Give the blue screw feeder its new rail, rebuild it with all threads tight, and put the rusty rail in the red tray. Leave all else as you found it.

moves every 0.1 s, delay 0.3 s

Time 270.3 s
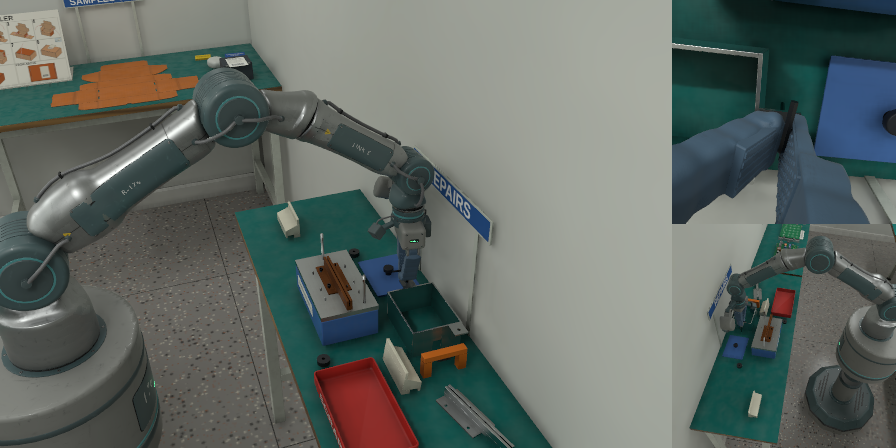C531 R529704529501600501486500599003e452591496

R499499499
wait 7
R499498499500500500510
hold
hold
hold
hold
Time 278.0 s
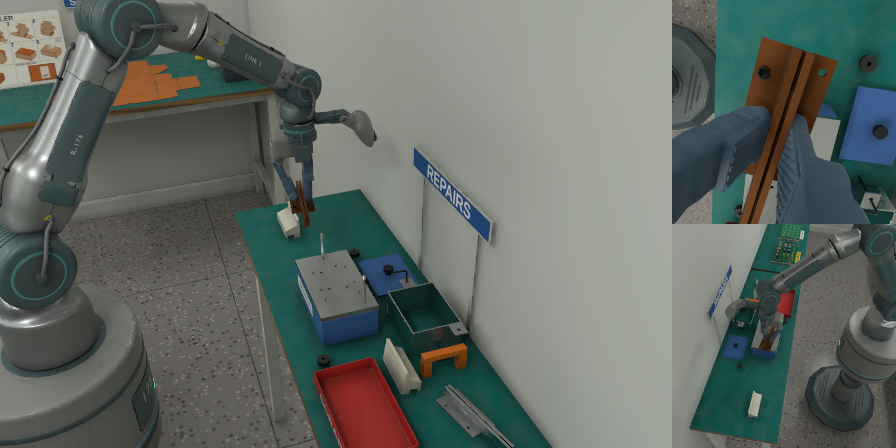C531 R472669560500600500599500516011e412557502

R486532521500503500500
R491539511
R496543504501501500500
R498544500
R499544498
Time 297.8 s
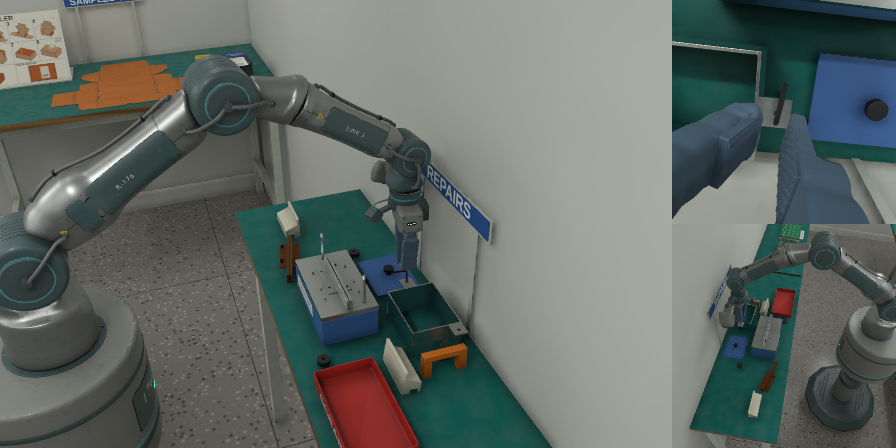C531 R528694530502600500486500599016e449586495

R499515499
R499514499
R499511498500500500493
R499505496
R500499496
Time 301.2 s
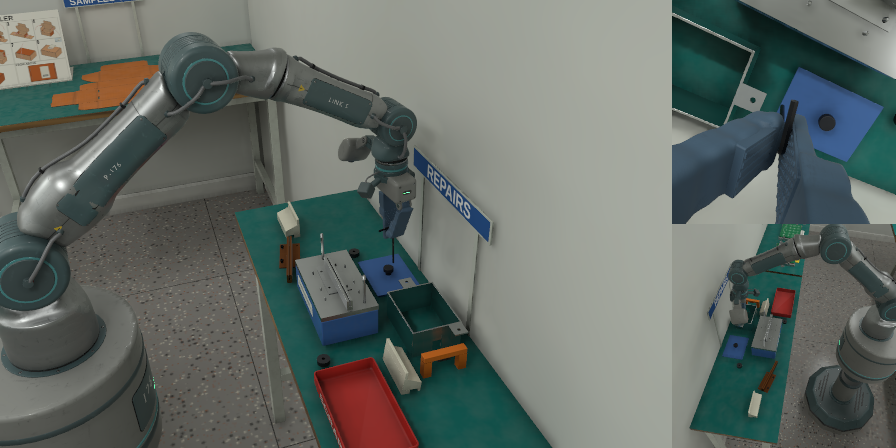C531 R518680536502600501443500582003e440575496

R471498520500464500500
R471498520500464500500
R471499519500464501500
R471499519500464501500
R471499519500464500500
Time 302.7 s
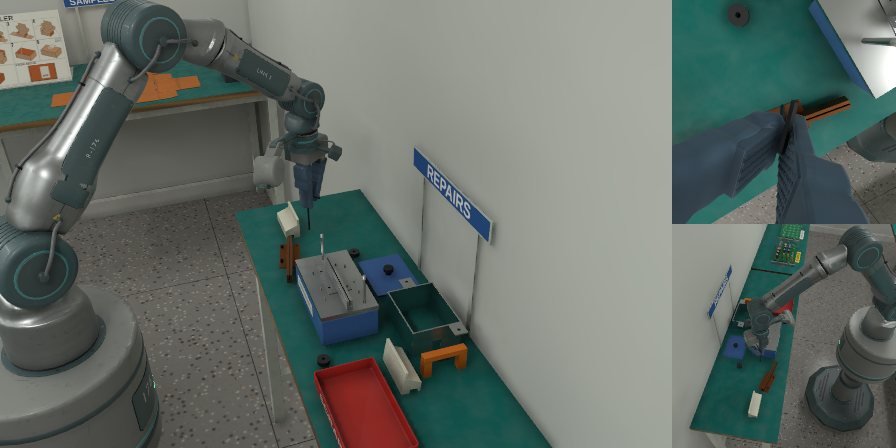C531 R473680571500600500456500410003e417565511

R472509519500464500500
R474519518500467500500
R483533511501479500500
R493540503501492500500
R498528499
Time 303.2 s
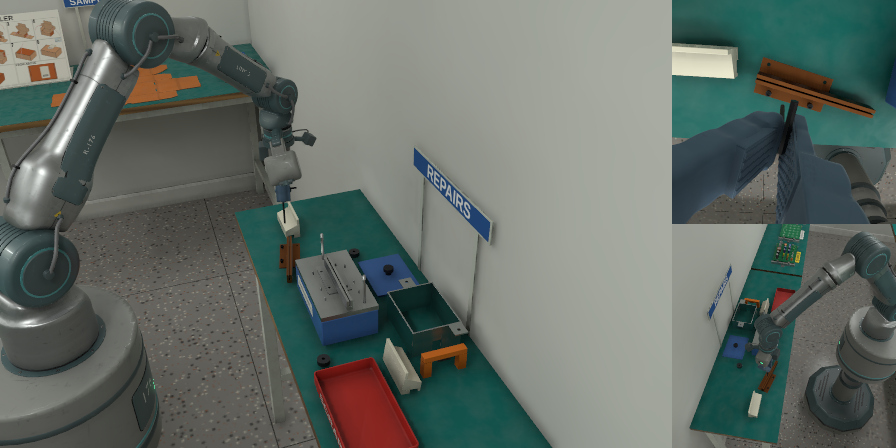C531 R458685582500600500522500402003e411567518

hold
hold
hold
R502503500500499500500
R504508501
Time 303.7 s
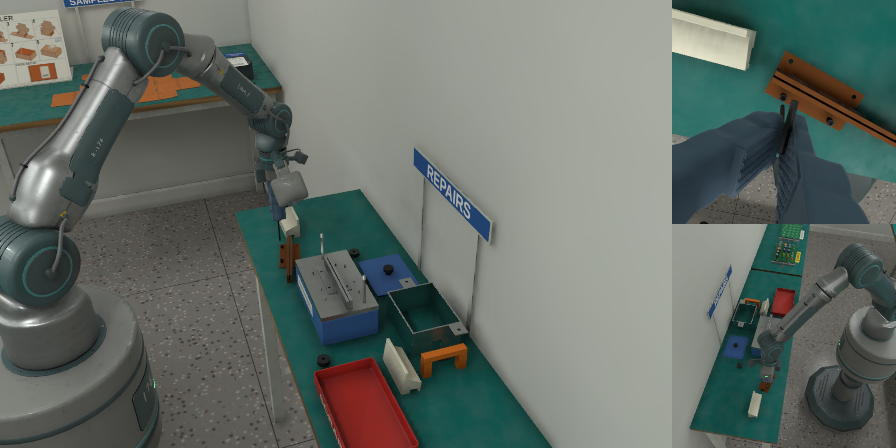C531 R456697583500600501529501404003e413572522

R503508501
R501504500
R499501499
R499500498500500499500
hold
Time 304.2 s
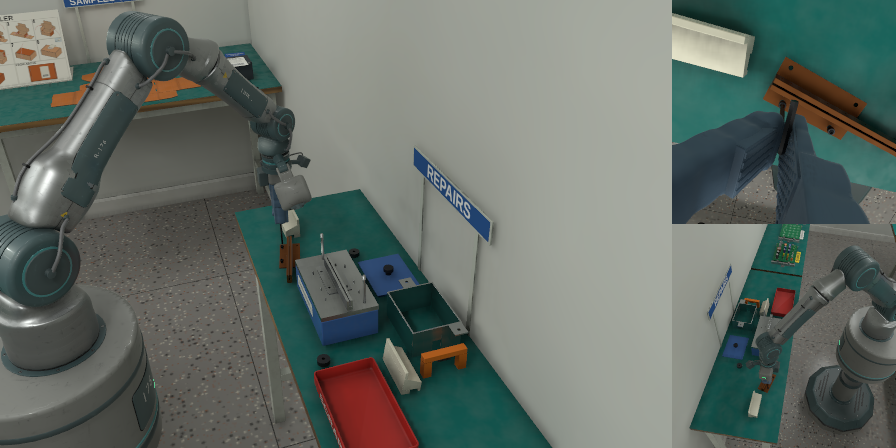C531 R457700584500600501530501404003e415574524

hold
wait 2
R499499500500501500500
R499500500
R499500499
R499500499
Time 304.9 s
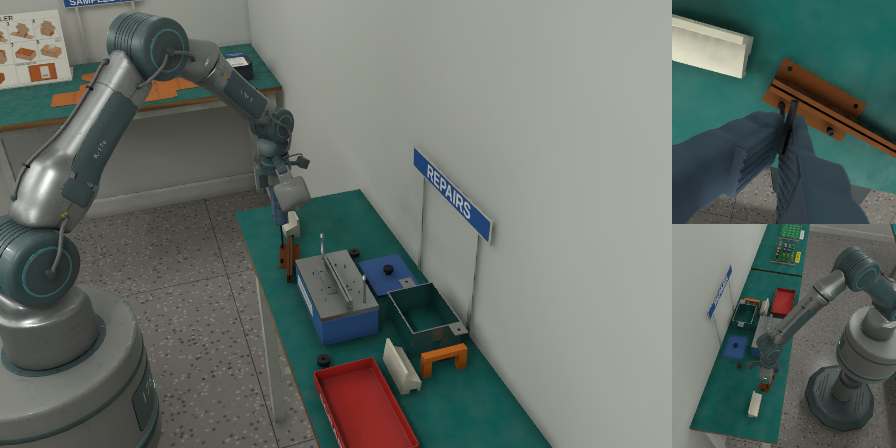C531 R457701584501600500529500404003e415574524

R499500499
R499500499
hold
hold
hold
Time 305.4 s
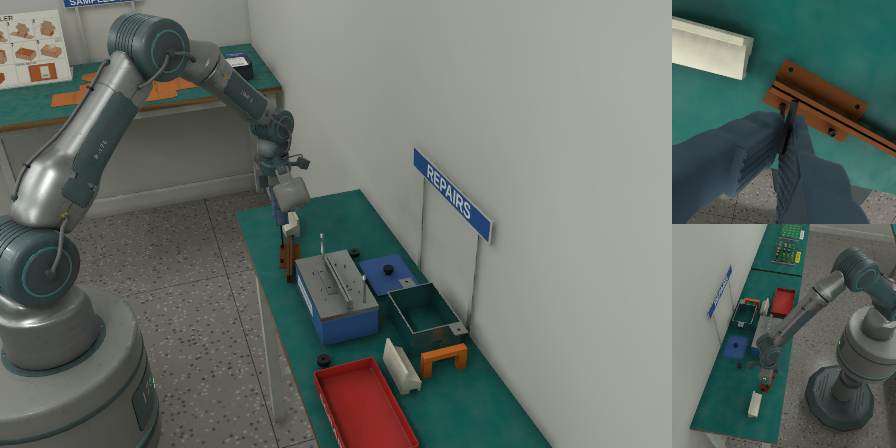C531 R457701584501600500529500404003e415575524

R499498498
R499497498
hold
R499497499
R499498499
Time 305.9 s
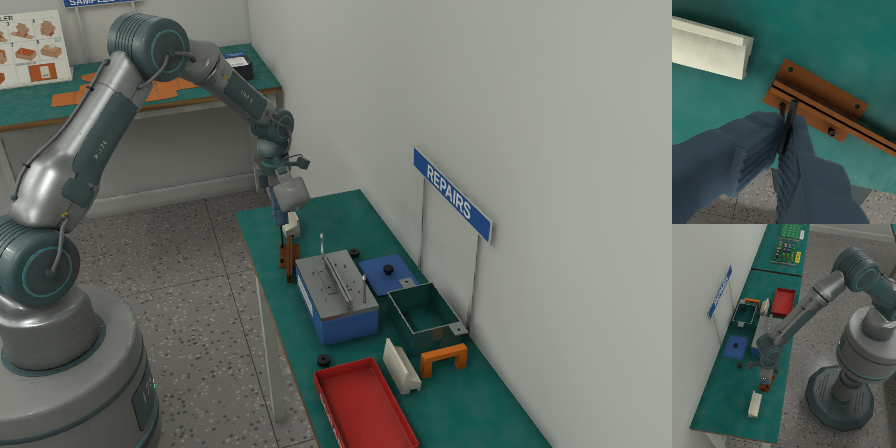C531 R457701584501600500529500404003e415574524

hold
R499500499
hold
R499500499
R499500498
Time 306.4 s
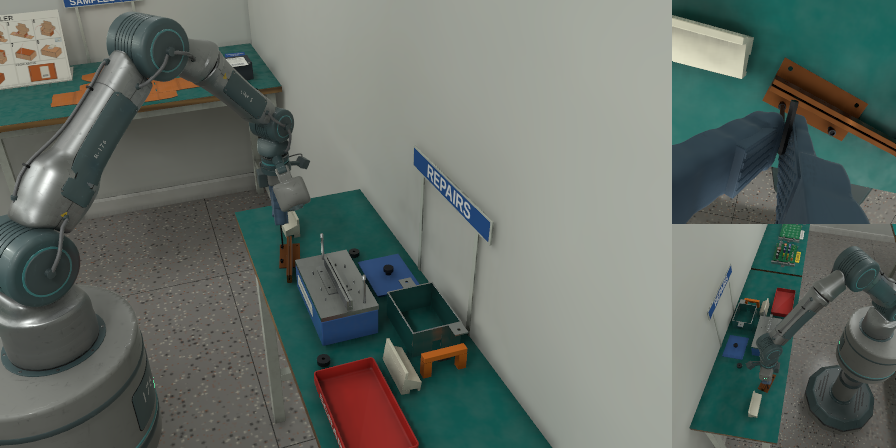C531 R457701584501600500529500404003e415574524

R499500498
hold
hold
R499498499
R499497499
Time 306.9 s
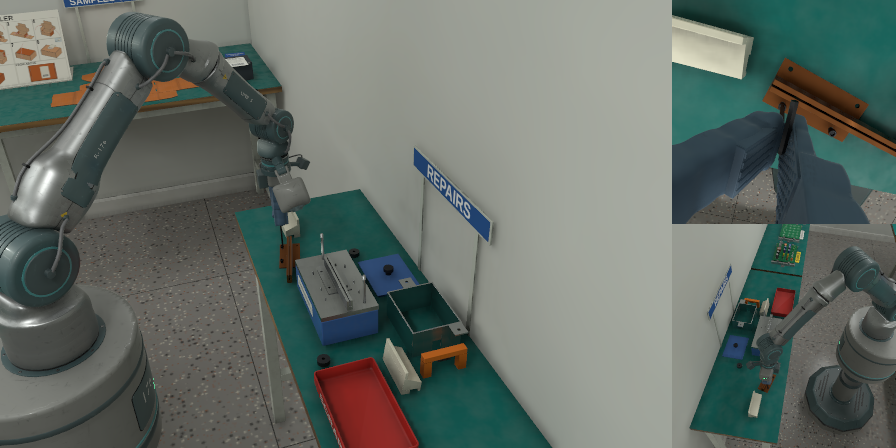C531 R457701584501600501529500404003e415574524

R499497499
hold
hold
hold
R499499499
R499500499
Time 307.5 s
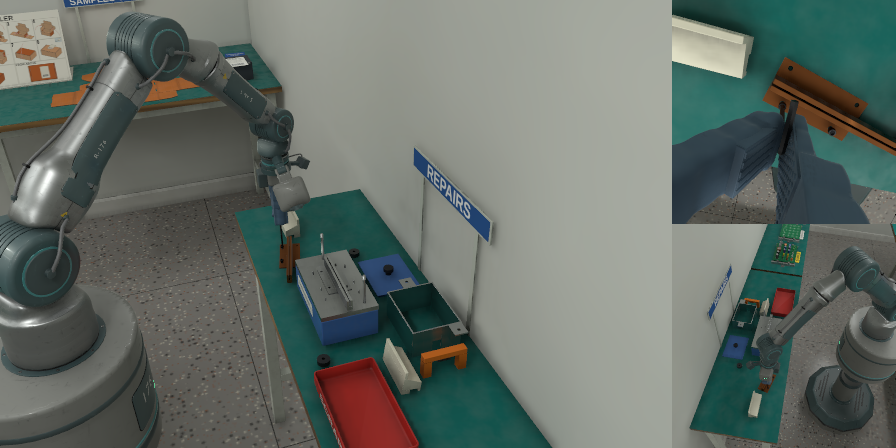C531 R457701584501600500529500404003e415574524

R499501499
hold
R499500498
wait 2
R499498499
R499497499
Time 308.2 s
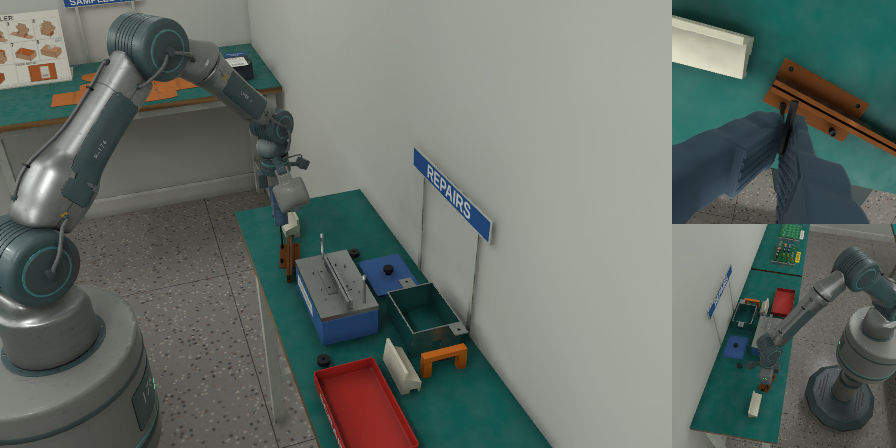C531 R457701584501600501529500404003e415574524

R500497499
hold
hold
hold
R499499499
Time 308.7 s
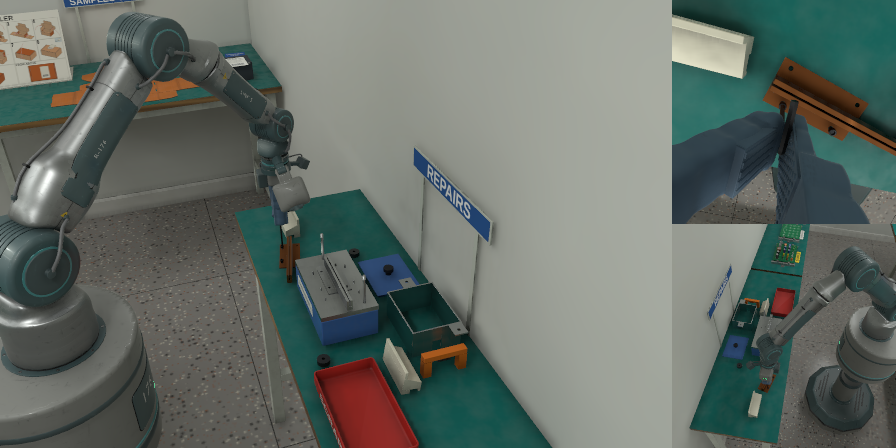C531 R457701584501600500529500404003e415574524

R499500499
hold
R499501499
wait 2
R499498498
R499495498
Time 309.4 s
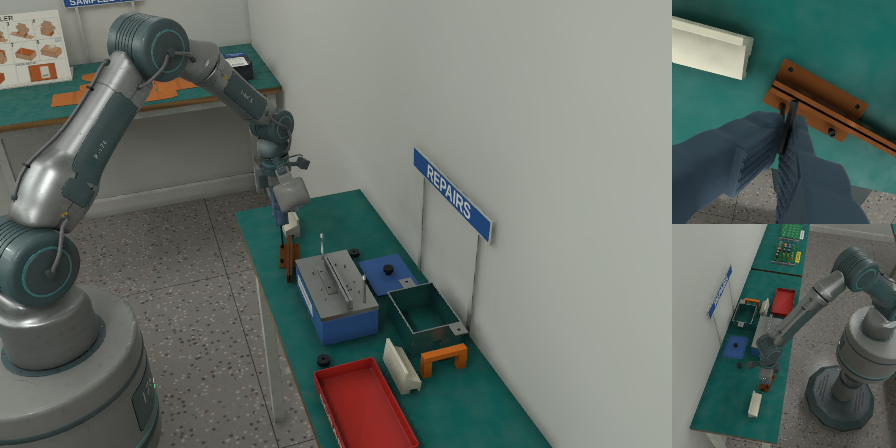C531 R457701584501600500529500404003e415574524

R498490498
R497488498
R497490499
R499493499
hold
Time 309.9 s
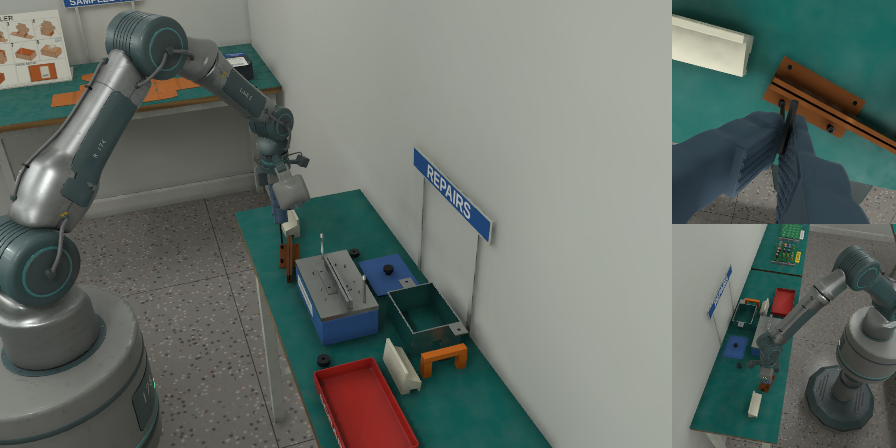C531 R456698584501600500529500404003e414573523

hold
hold
R499503500
R500507500500500501500
R500507500
R500505499
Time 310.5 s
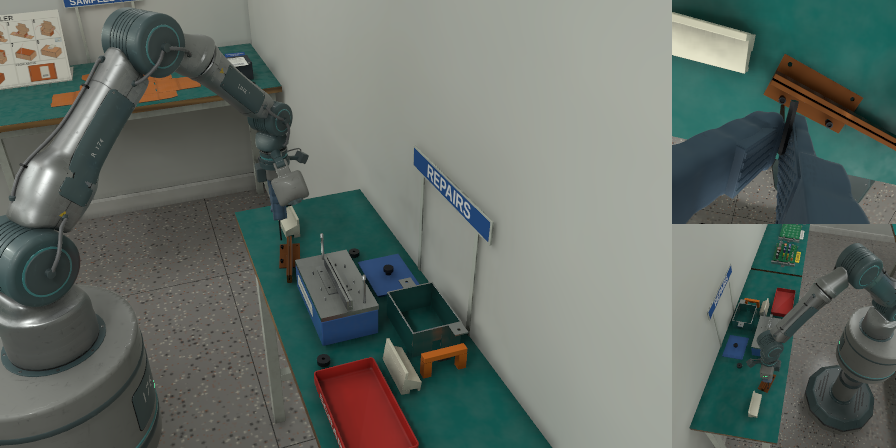C531 R457697584501600500529500404003e414572523

hold
hold
hold
hold
R499499499
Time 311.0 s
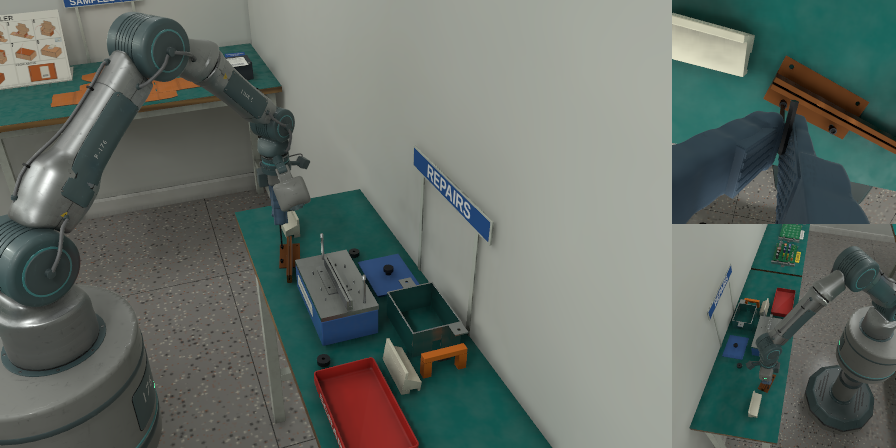C531 R457701584500600500529500404003e415574524

R499500499501500499500
hold
R499499498
R499500499
R499501499
hold
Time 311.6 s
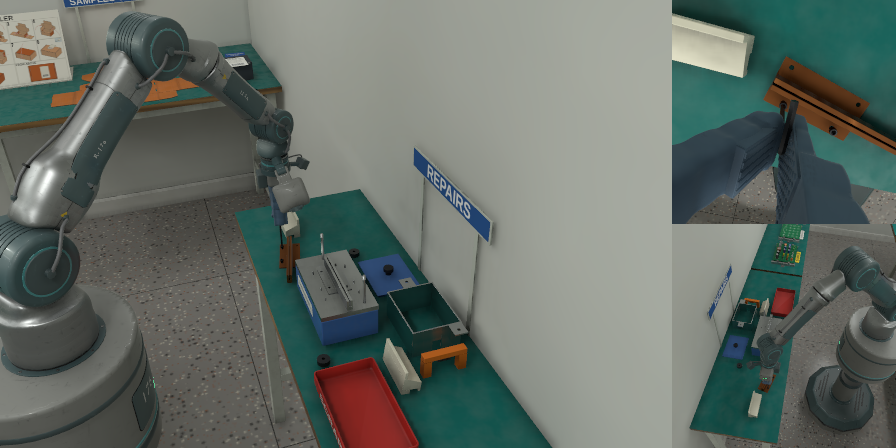C531 R457701584500600501529501404003e415574524

hold
hold
hold
R500499499
R500500499
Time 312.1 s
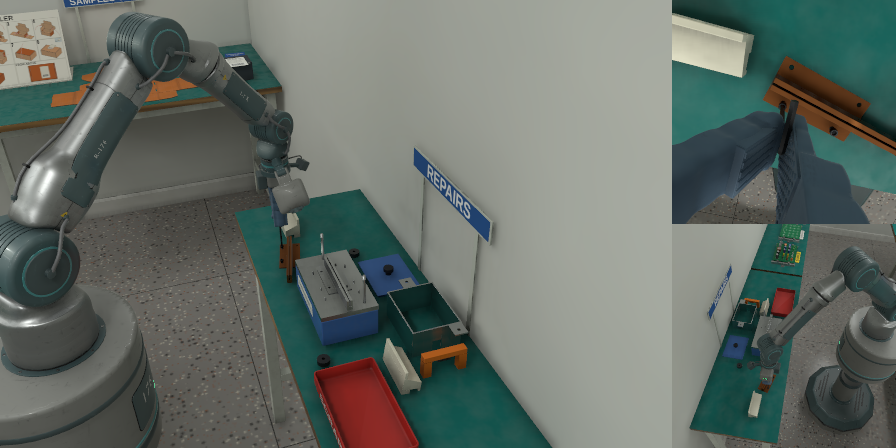C531 R457702584500600501529501404003e415574524

hold
hold
hold
R495500498500502493500
R492500498501504487500
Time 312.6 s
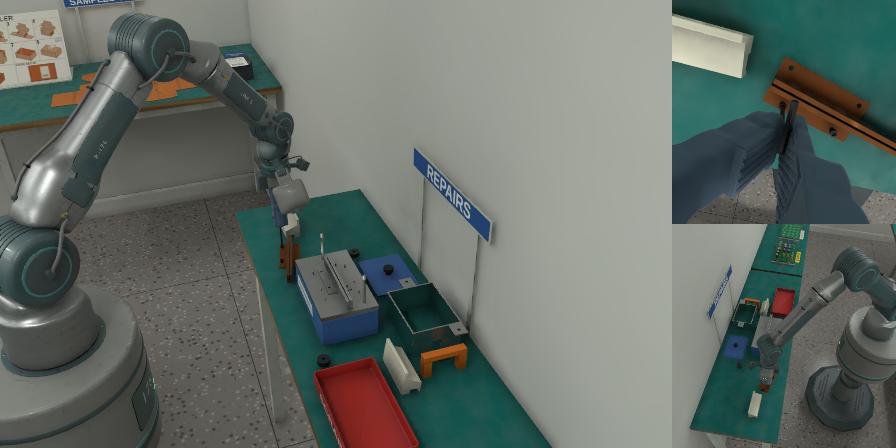C531 R457702584500600501529501404003e415575524

R489500498502504484500
R490500498502504484500
R491501498502504485500
R491502498503504485500
R491503497503505485500
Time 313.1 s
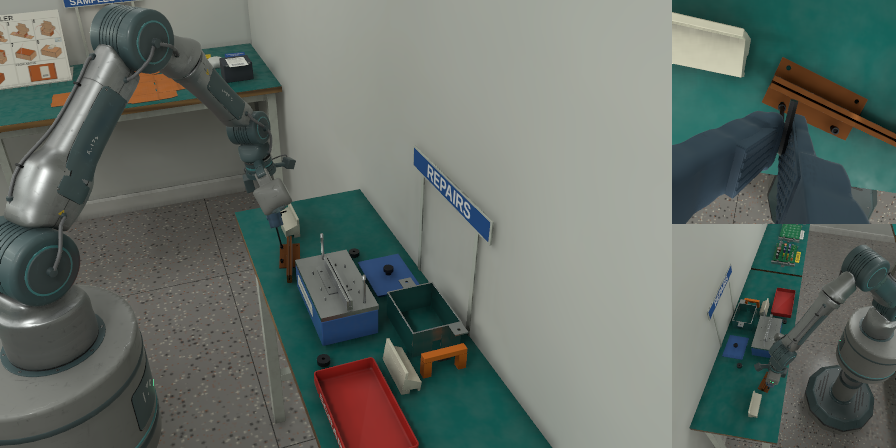C531 R453702584522598502523497403003e406570525

R490503498503505485500
R491504498503504485500
R492504498503504485500
R492505498504504485500
R493505498504503485500
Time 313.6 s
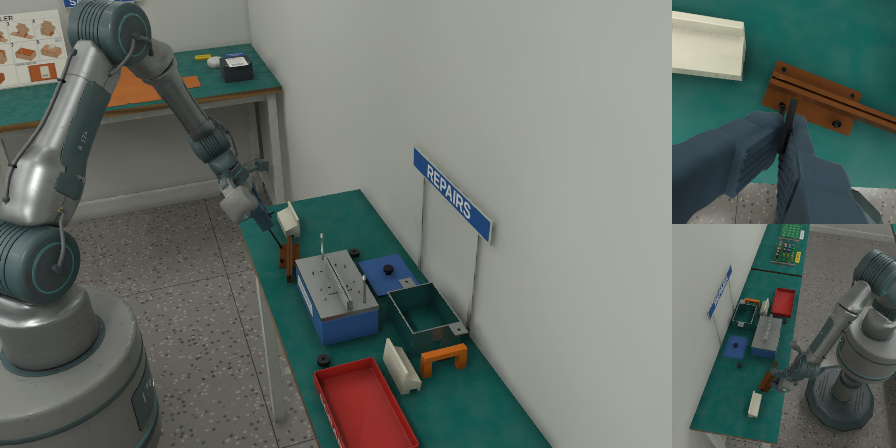C531 R448704583548587504514498401003e397569529

R496503499503502491500
R499500499
R501499498500500500500
hold
R500499499
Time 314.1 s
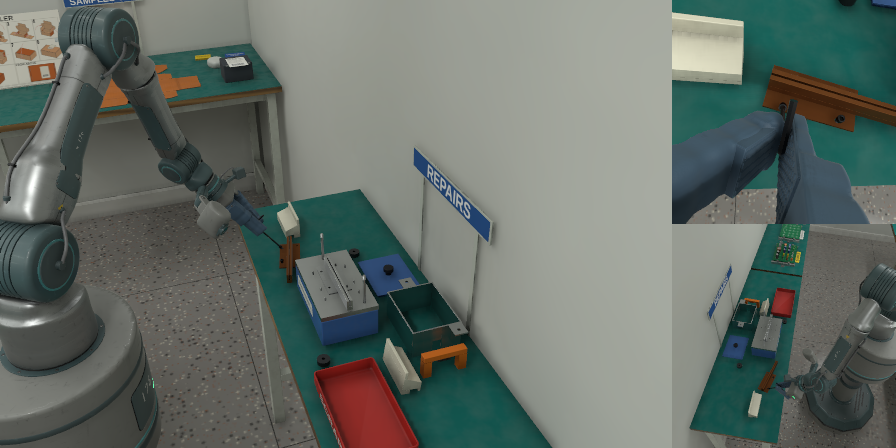C531 R445706583564576506509501400003e391573535

R500499499500500499500
R498500499501500496500
R496502499501500492500
R495503499501500490500
R494503499501500489500
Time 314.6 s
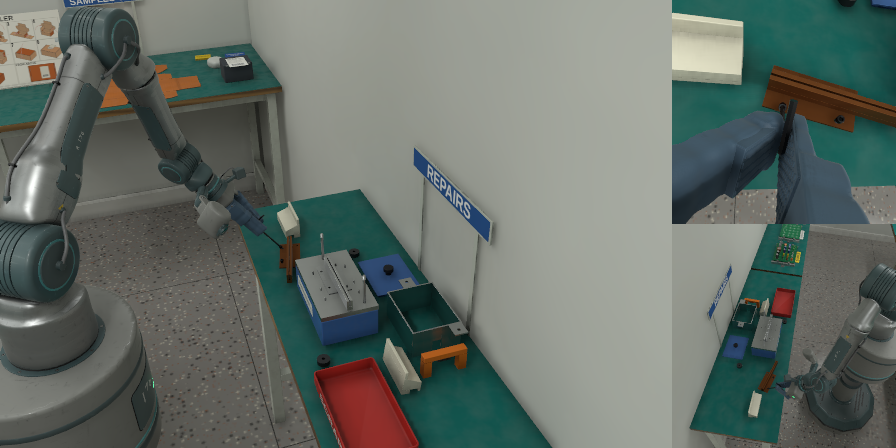C531 R445706583566575506509501400003e390574535

R494505498501500486500
R493506498502500482500
R492507499502500481500
R493507499502500482500
R496504498501500488500
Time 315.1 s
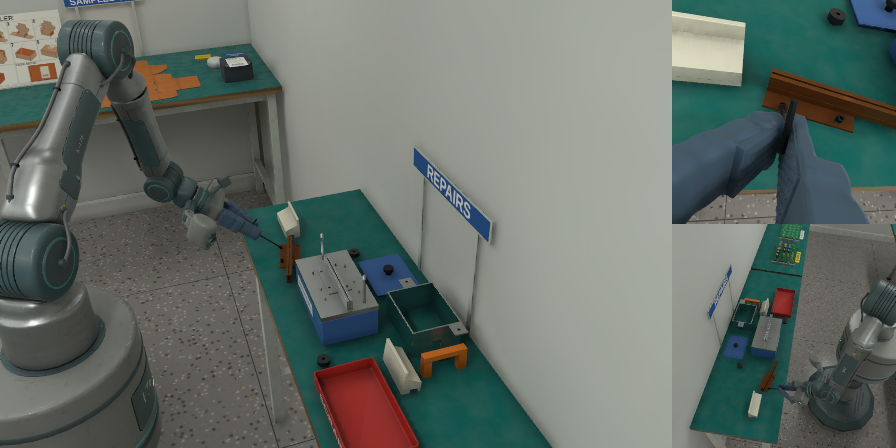C531 R442709583582556508509500400003e383584544

hold
hold
hold
hold
R499503500501499492500
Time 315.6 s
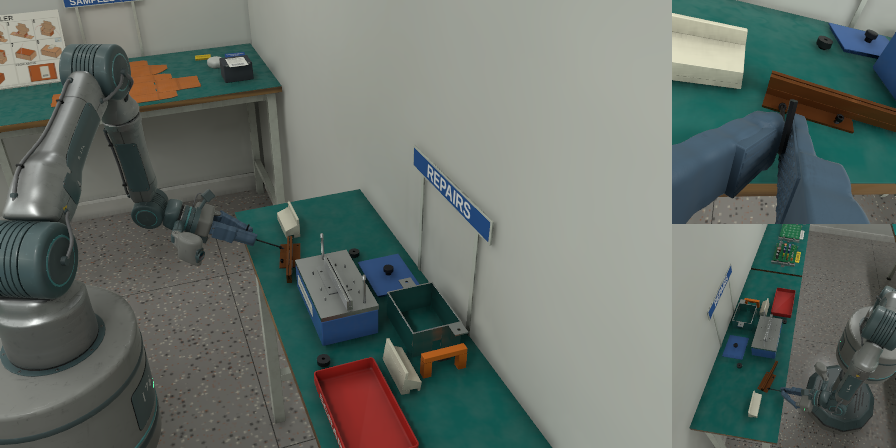C531 R440711582591541508509500400003e379594551

R498508500502499485500
R498509500502500484500
R500506499501500487500
R502503498501500493500
R503500499
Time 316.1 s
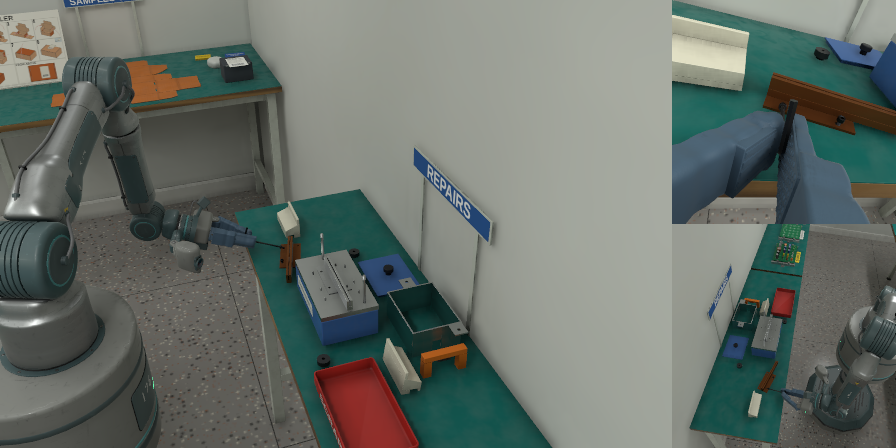C531 R440714583596525509509500400003e376605556

R503498499500500500500
R502498499
R500498499500500497500
R499498500501500494500
R498498500501499492500
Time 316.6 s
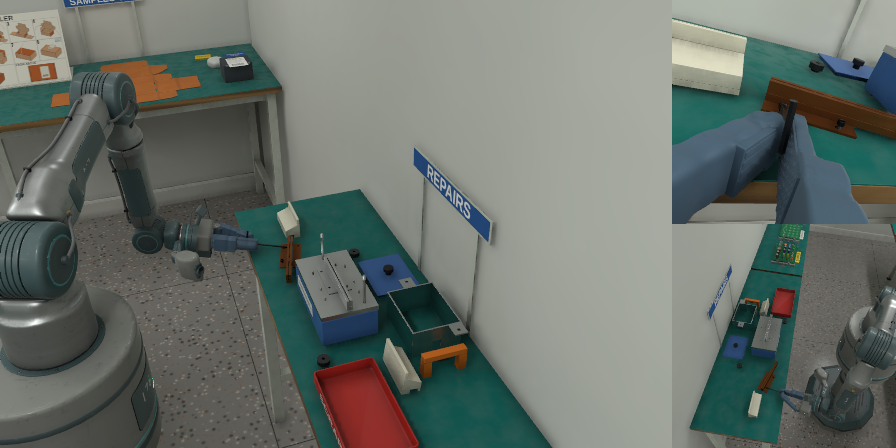C531 R441715583598519509509500400003e377610558

R498498499501499491500
R499498498501500490500
R499498499501500490500
R499498499501500491500
R498498499501500493500
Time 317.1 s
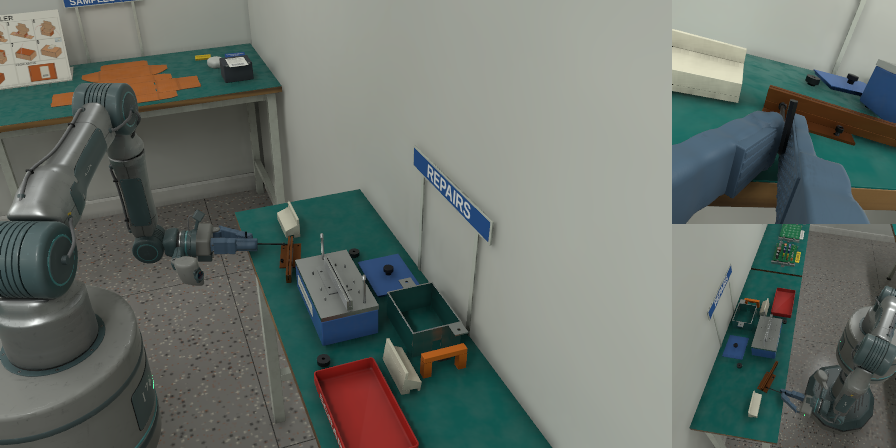C531 R441715583599505510510500400003e376618560

R498497499501500494500
R497496499500500495500
R496493499500500497500
R496491498
hold
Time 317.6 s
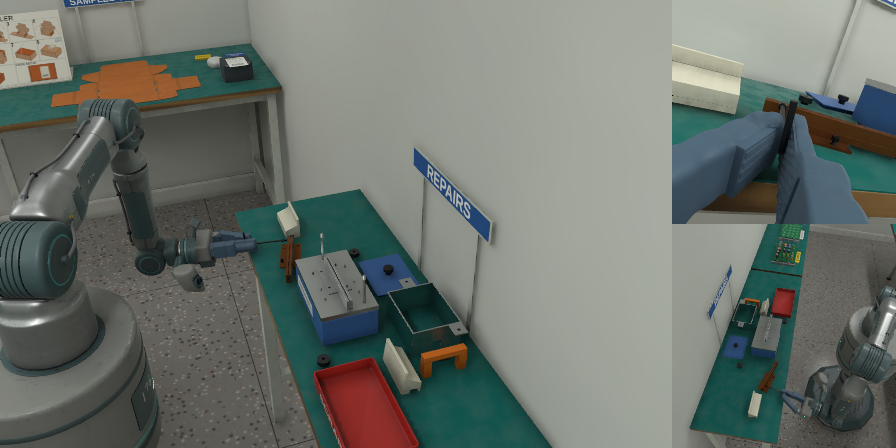C531 R440714583599491509509500400003e375626562

R499496499
hold
hold
R499496499
R498493499500501501500
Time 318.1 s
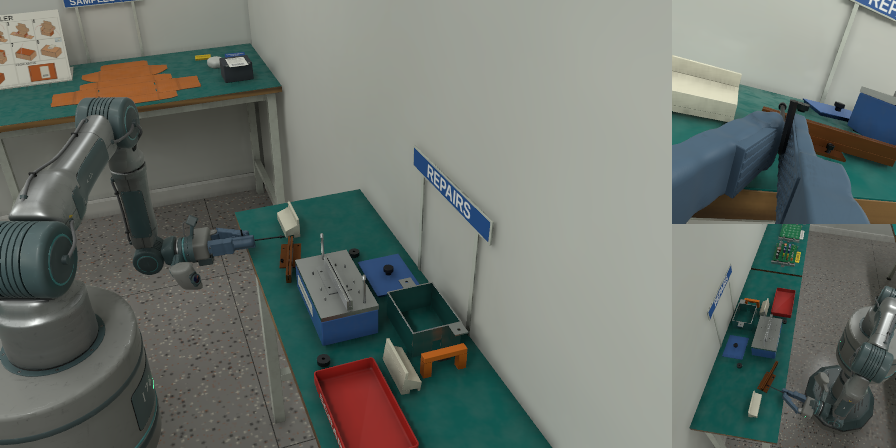C531 R439712583599491509509500400003e374624561

R498490499500503501500
R498487498499504500500
R500483495499504500500
R502480492499505500500
R504480487499506500500
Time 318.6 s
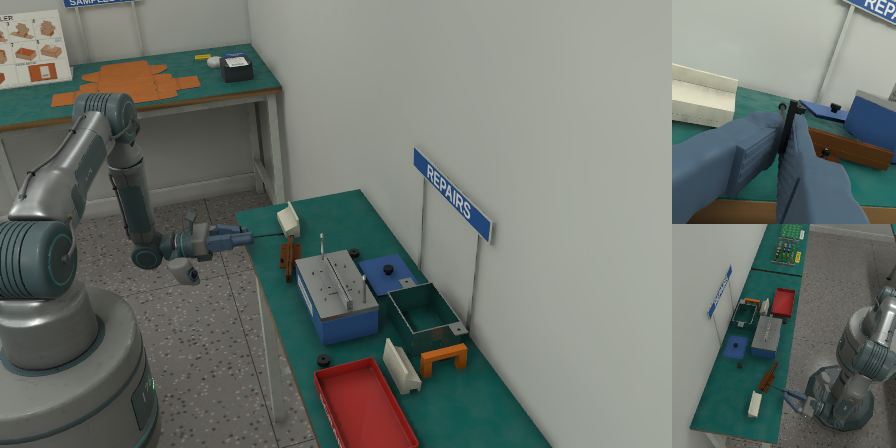C531 R439708582600492506506499400003e374620561

R506481484499507499500
R509483481499508499500
R512485479499508500500
R513487476499508500500
R514489474498508500500
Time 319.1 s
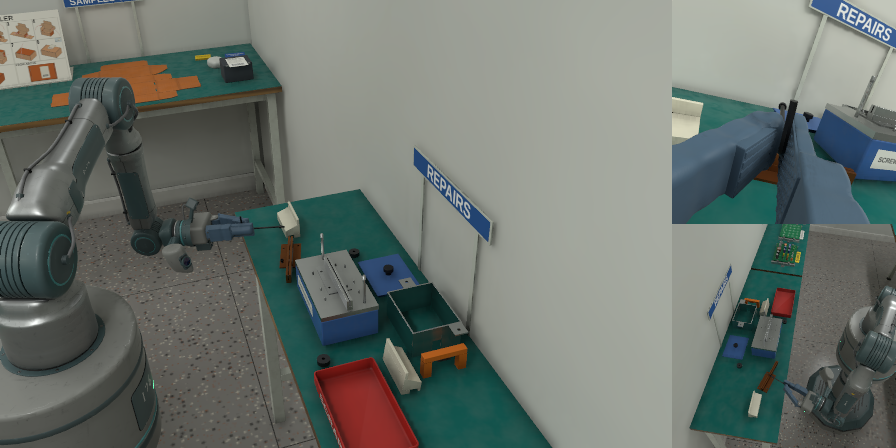C531 R442699576600492495494497400003e376612558

R515491474498509500500
R516493474498509500500
R516495474499509500500
R517496474499509500500
R517497475498508500500
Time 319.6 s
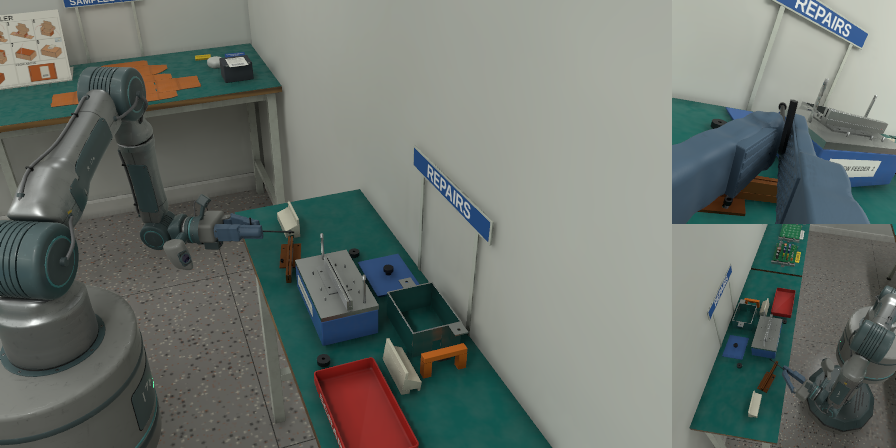C531 R450694562598492480479493402003e384606556

R516499476498508500500
R515501477499507500500
R514502479499507500500
R513502481499506502500
R512502484500506503500
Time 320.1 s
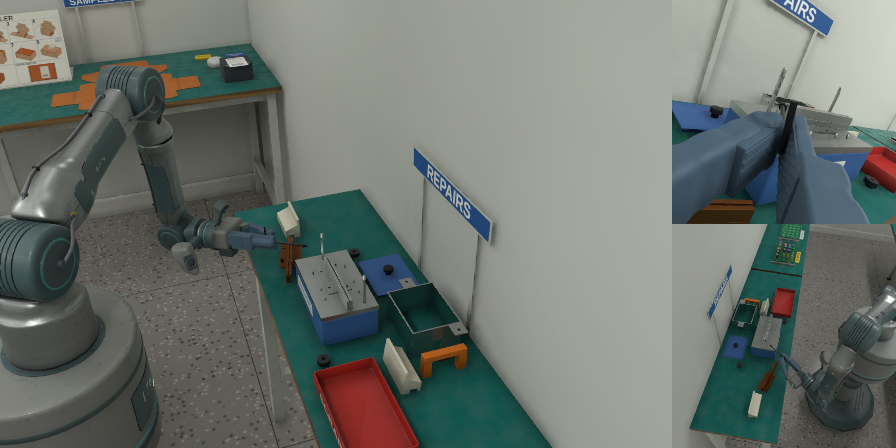C531 R460694548593492464464490407003e394606554

R510502488501505504500
R508502491502503505500
R505502494502502504500
R502502496501502502500
R501501499500501501500
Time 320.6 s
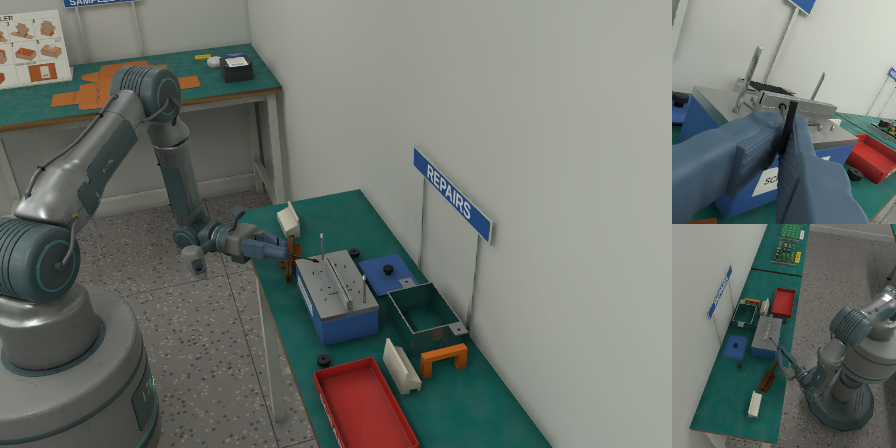C531 R466696542590499456456488411003e401605551

R500499499
hold
hold
hold
R499500499
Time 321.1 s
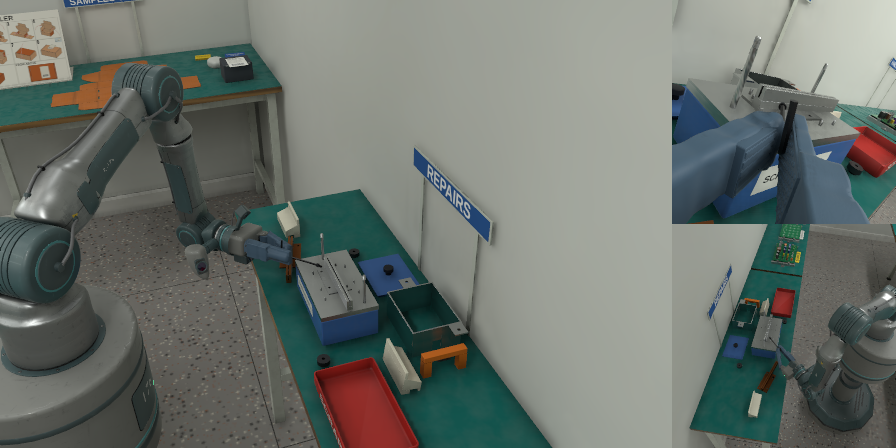C531 R467697541589500455456488411003e402604550

R498501498501500501500
R498500498502500502500
R499499499502500504500
R500498499502501505500
R500497499503501506500
R501494498505500509500
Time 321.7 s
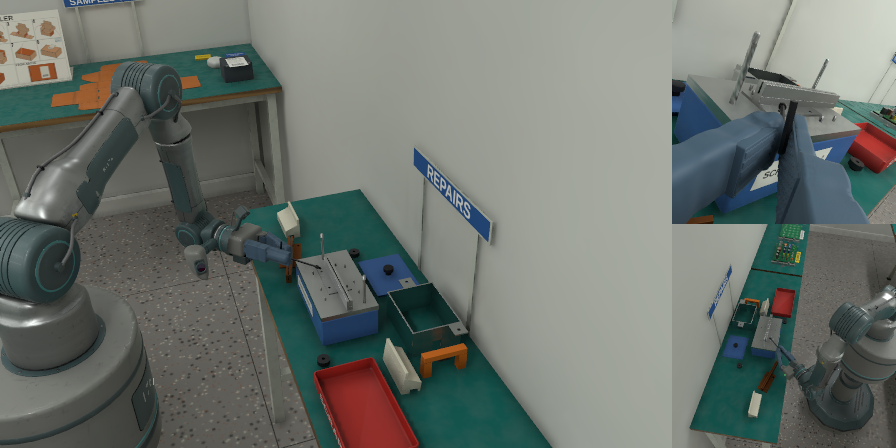C531 R467697541589505455456488411003e402602550

R501490498507500513500
R502489497509500516500
R503489497509500517500
R504490496508500517500
R504490497508500516500
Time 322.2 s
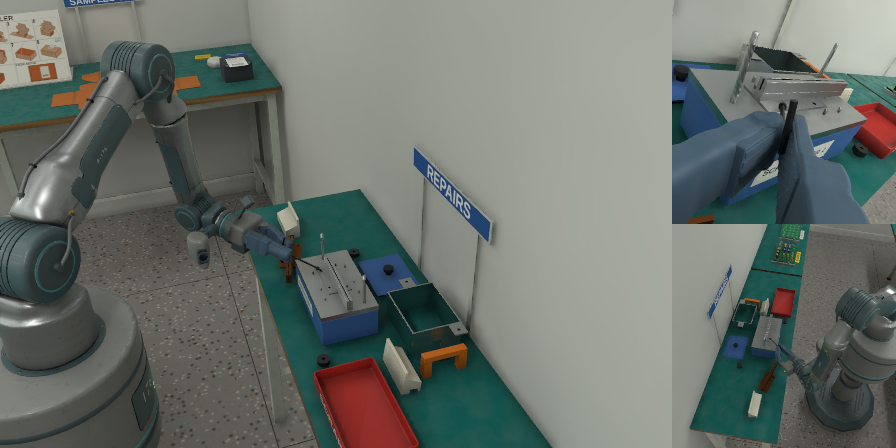C531 R468694541586526457458489410003e401587542

R504490497508500515500
R503491497507500513500
R501493498505500509500
R500495499503501505500
R499495500502501504500
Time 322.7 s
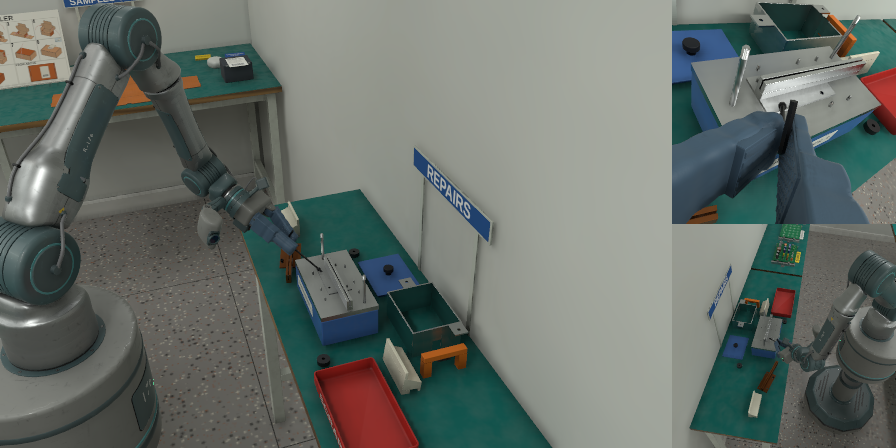C531 R470690539574556463461491408003e403568525

R499494499502500505500
R500491497504500509500
R502489496507500513500
R503489497507500512500
R503492498505500510500
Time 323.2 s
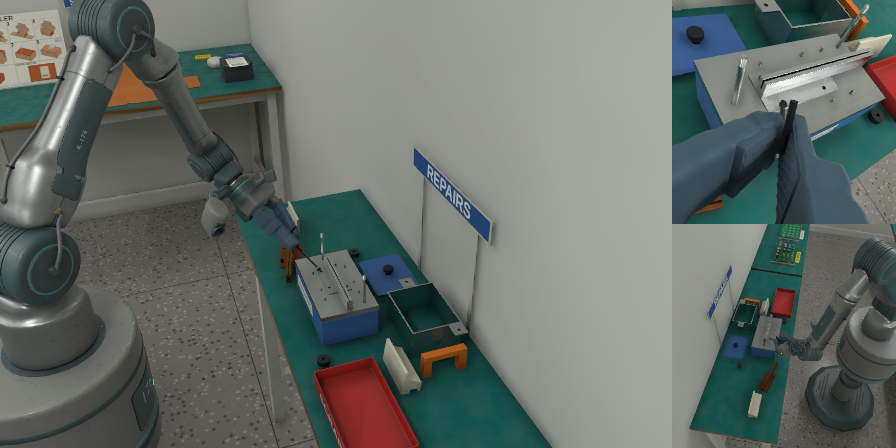C531 R470687539567566466462491408003e403563518

R503493499504500509500
R503493498504500508500
R501495497503500505500
hold
hold
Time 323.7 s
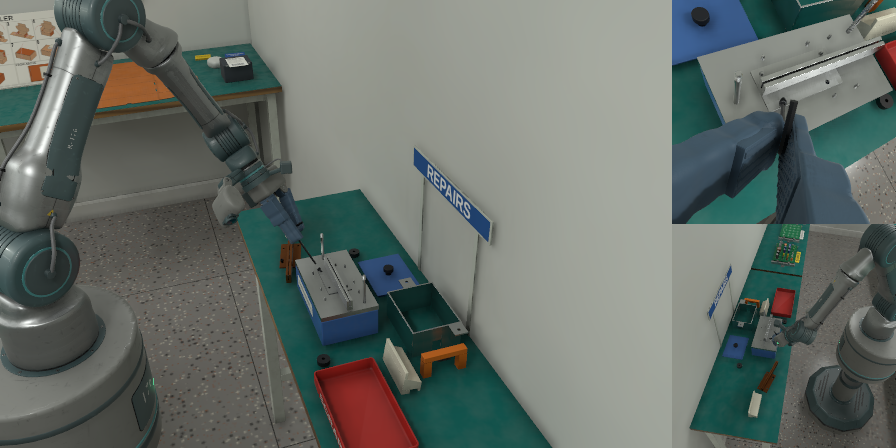C531 R472683538552581474464493407003e404556507

hold
R499499499
hold
R498499498
hold
hold
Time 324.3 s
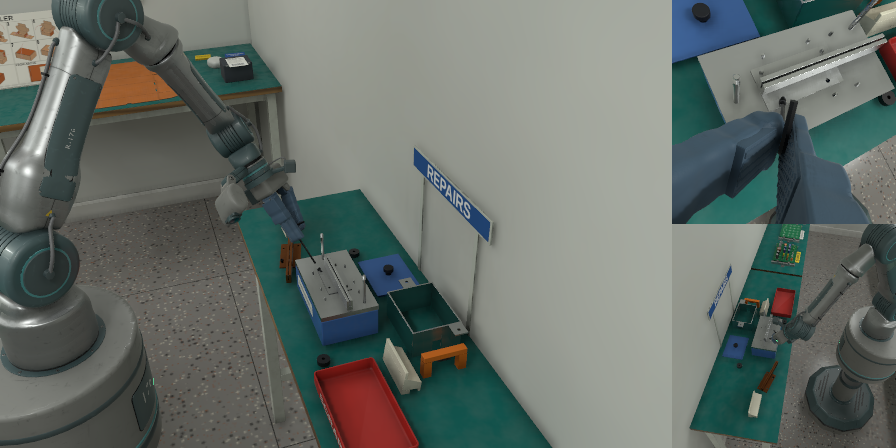C531 R473683538551582475464494407003e404556506

hold
R501484497502508502500
R502470495503518505500
R503474494506527508500
R504488494508533509500
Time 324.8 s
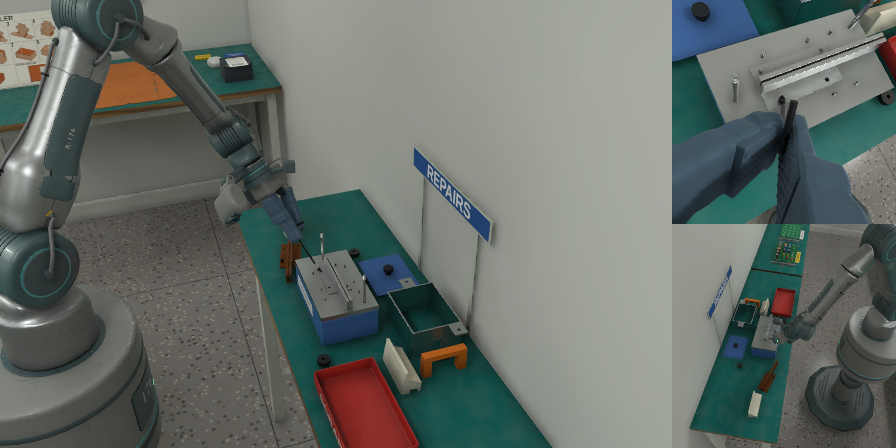C531 R473680538549583473460494409003e403555505

R505496495510536509500
R505497495511536507500
R505497495512535505500
R505497496513535504500
R506498496513536502500
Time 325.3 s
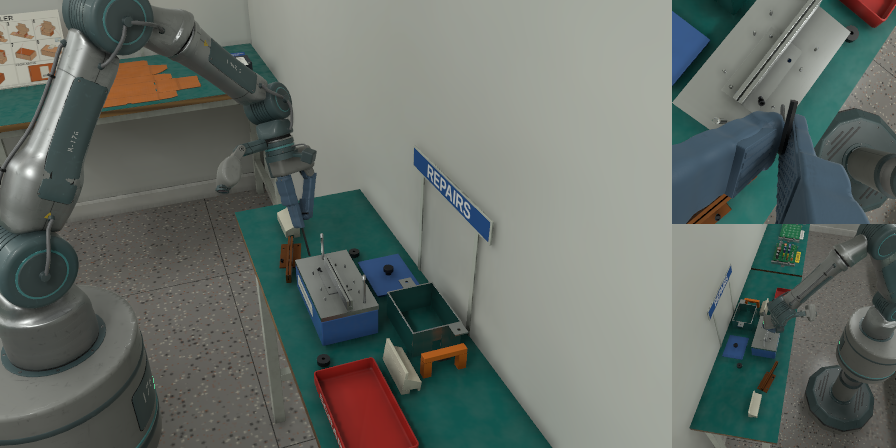C531 R476673535514594468412497453003e411556502

R507499496513536500500
R507499497513535498500
R507501497512534497500
R507511497510529496500
R506519497508523496500
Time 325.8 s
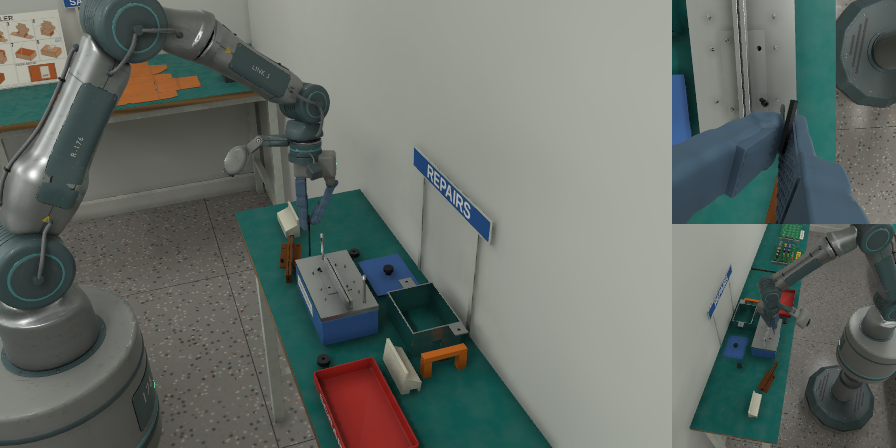C531 R480673534498599489402500519003e416556495

R503514498505513498500
hold
hold
hold
R504504493500499499500
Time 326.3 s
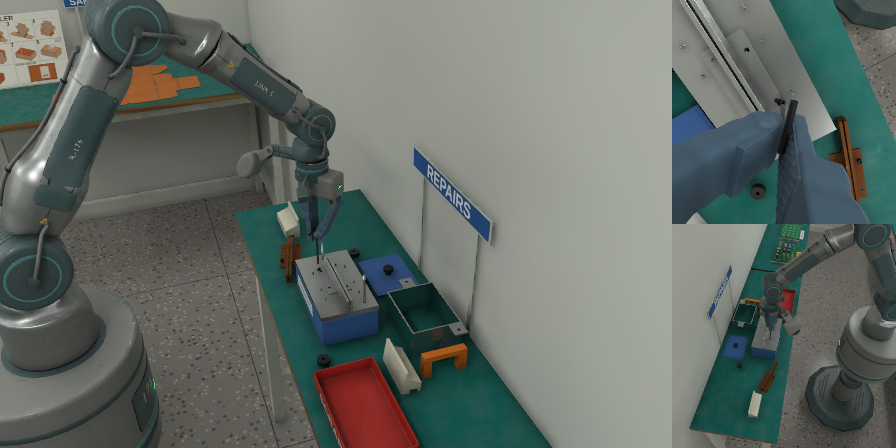C531 R482679533500600499411500546003e418556492

R508509488
R506510490
R501507496
R499505499500500499500
R499503500
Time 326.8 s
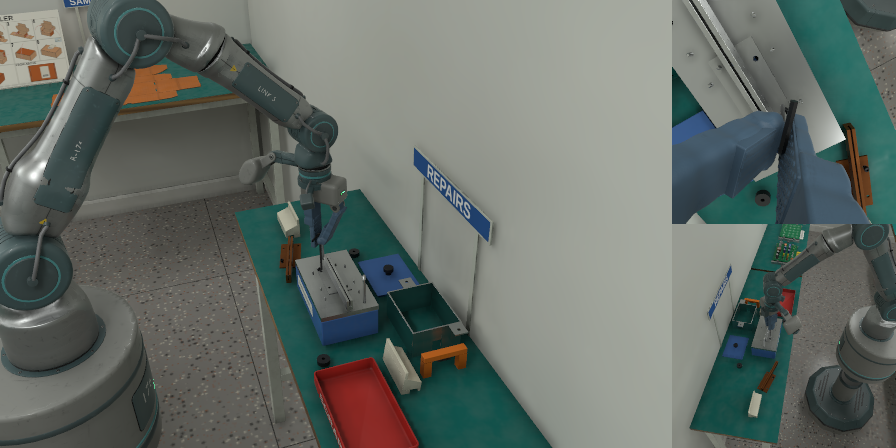C531 R484683530500600500411501546003e421558492

hold
hold
R499497499
R499493499
R499490499
R498490500
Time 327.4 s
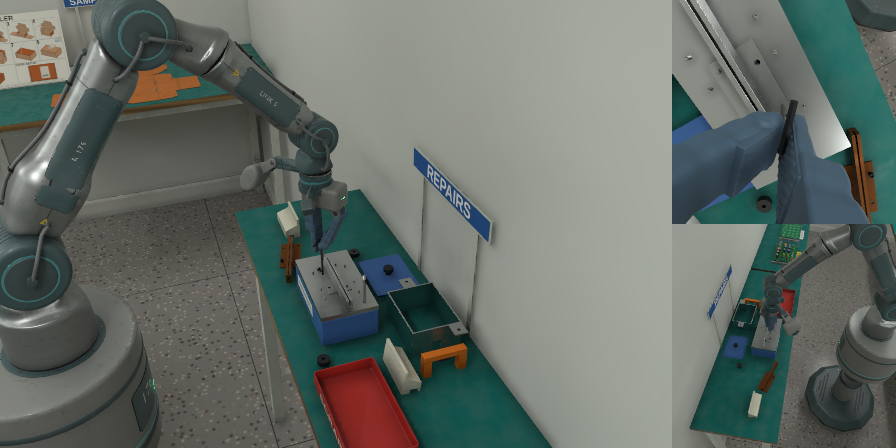C531 R484684530501600499411501546003e421558492

R493493506
R488496512
R490499509
R496501503
R499501499
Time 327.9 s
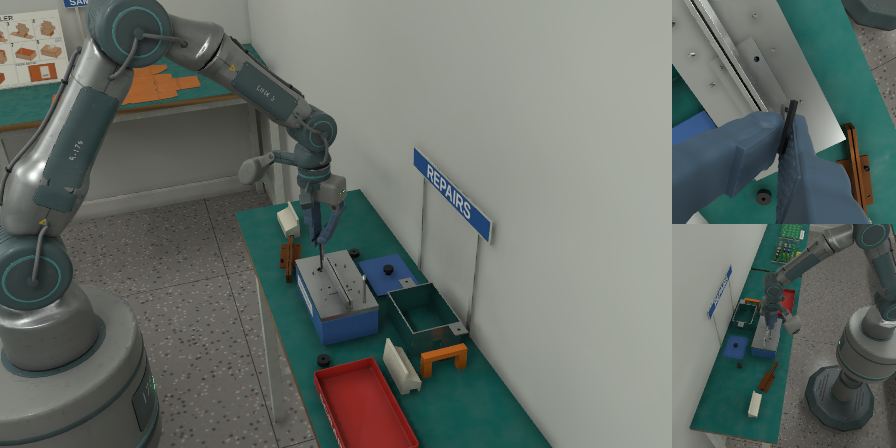C531 R482681532501600499411501546003e418556492

hold
hold
hold
hold
hold
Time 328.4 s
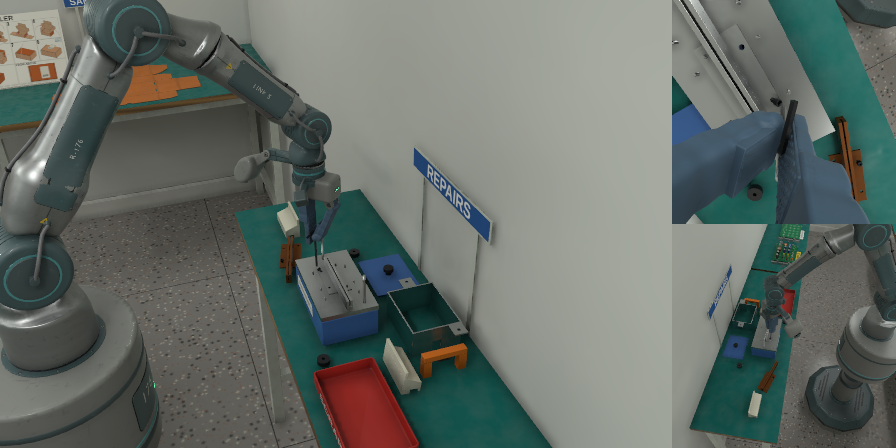C531 R481681534501600499411501546003e418557493

R499500499
R499501499501500500500
R499501499
R499501498
hold
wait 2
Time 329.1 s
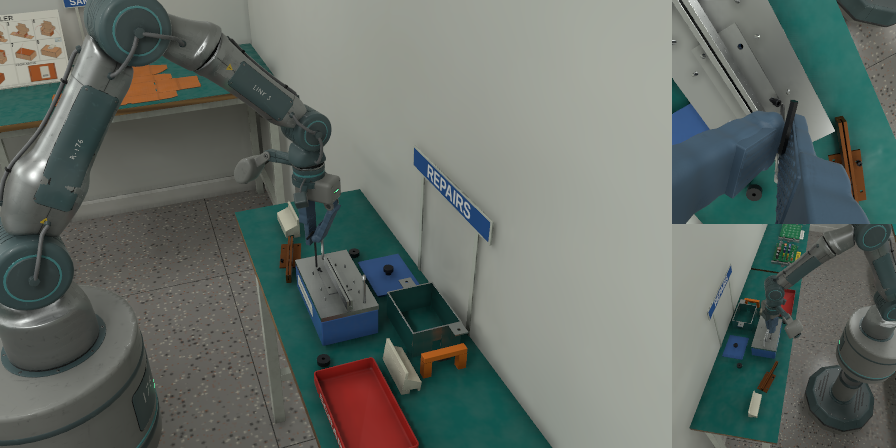C531 R481683534501600500411501545003e419557493

hold
R500499500
hold
hold
R499498499
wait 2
R500499498
R501500498
